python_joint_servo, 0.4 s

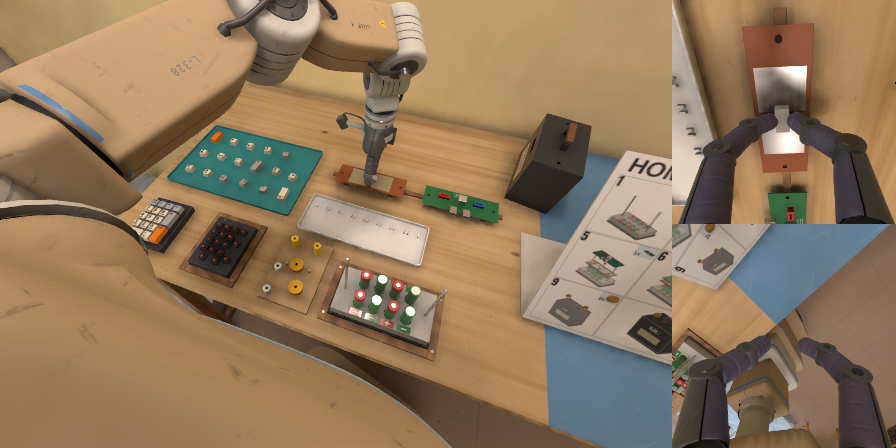R joints 146 39 -123 131 -67 33 -63, 302 -269 221, 0 0 -100, -50 -86 0, 25, tips 0 -21 146, 0 21 147. L joints 98 8 -129 48 -64 29 -30, 521 245 33, 0 0 -100, 97 26 0, 8, tips 0 11 146, 0 -14 146. Torso joints 467. Base. Head 35 56. Camera 84 40 524, 46 32 -83, 57 -82 0
right.servo_j([2.544, 0.678, -2.140, 2.283, -1.167, 0.574, -1.098])
right.gripper.move(0.025)
right.move_thumb(0.000, -0.021, 0.146)
right.move_index(0.000, 0.021, 0.147)
left.servo_j([1.710, 0.135, -2.253, 0.835, -1.113, 0.511, -0.524])
left.gripper.move(0.008)
left.move_thumb(0.000, 0.011, 0.146)
left.move_index(0.000, -0.014, 0.146)
torso.move(0.467)
base.move(0.000, 0.000, 0.000)
head.move(0.608, 0.970)

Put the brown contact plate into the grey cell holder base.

right.servo_j([2.545, 0.678, -2.140, 2.285, -1.167, 0.574, -1.096])
left.servo_j([1.871, 0.240, -2.086, 1.175, -1.250, 0.407, -0.374])
left.gripper.move(0.000)
left.move_thumb(0.000, -0.004, 0.138)
left.move_index(0.000, 0.010, 0.135)
